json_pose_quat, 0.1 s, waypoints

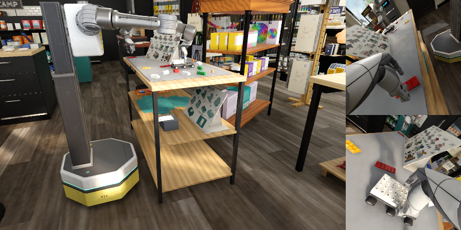R 691 37 914, 0 0 -100, -1 100 0, 38, tips 12 13 133, 17 86 135, 7 48 68, -11 46 61. L 408 762 902, 0 0 -100, -38 93 0, 18, tips 16 -27 122, 17 -75 124, 6 -47 80, -11 -43 71. Base. Camera 85 -1538 1167, 29 88 -38, 95 -32 -2
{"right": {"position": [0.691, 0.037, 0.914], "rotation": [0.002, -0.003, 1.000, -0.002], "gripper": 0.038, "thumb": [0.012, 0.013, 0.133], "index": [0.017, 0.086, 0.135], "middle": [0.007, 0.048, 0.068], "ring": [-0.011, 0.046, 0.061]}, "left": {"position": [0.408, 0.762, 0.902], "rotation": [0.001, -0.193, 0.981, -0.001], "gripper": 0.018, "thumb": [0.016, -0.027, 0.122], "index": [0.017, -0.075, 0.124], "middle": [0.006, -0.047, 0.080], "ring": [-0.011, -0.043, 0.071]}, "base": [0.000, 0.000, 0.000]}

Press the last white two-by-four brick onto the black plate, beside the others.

{"right": {"position": [0.690, 0.036, 0.903], "rotation": [-0.003, 0.002, 1.000, -0.004], "gripper": 0.023, "thumb": [0.015, 0.049, 0.126], "index": [0.020, 0.053, 0.128], "ring": [-0.011, 0.045, 0.061]}, "left": {"position": [0.409, 0.762, 0.902], "rotation": [0.003, -0.192, 0.981, -0.002], "gripper": 0.017, "thumb": [0.016, -0.028, 0.121], "middle": [0.006, -0.047, 0.081], "ring": [-0.011, -0.043, 0.072]}, "base": [0.000, -0.001, 0.000]}
